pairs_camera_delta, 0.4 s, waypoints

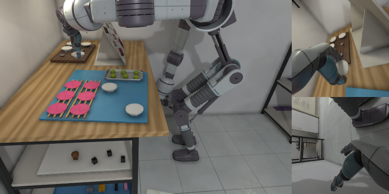R 366 69 1908, 83 -28 49, 42 89 -20, 119, tips 21 -14 152, 30 130 154, 6 130 155. L -388 -255 1107, -3 84 54, 40 51 -77, 64, tips 22 -16 153, 34 -100 154, 9 -101 154. Base. Camera 1306, 3 -84 -54

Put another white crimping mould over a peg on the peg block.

R: position x=+0 y=+0 z=+0 rotation rx=-0.1 ry=+0.0 rz=+0.0 thumb thumb_x=+0 thumb_y=+0 thumb_z=+0 index index_x=+0 index_y=+0 index_z=+0 middle middle_x=+0 middle_y=+0 middle_z=+0 | L: position x=-42 y=-75 z=+115 rotation rx=-0.2 ry=+8.1 rz=+5.9 grip=-15 thumb thumb_x=+1 thumb_y=-14 thumb_z=-2 index index_x=-1 index_y=+7 index_z=-1 middle middle_x=+0 middle_y=+7 middle_z=-1 | base forward=+0 left=+0 turn_left=+0.0
